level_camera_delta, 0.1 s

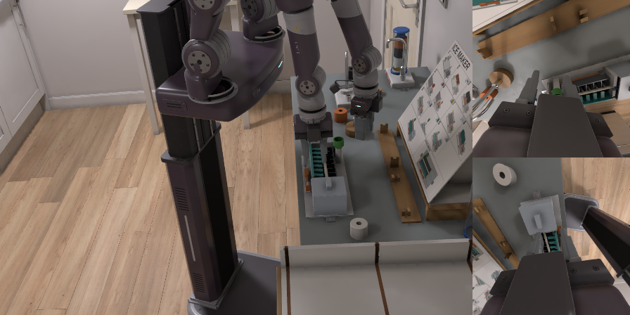R 117 831 1218, 1 100 0, -100 1 6, 36. L 281 876 1397, -1 100 0, -55 0 -84, 48. Base. Camera 993, -6 55 83, 99 11 0

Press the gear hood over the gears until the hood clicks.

R489487504500500501500 L500500500 B500500500
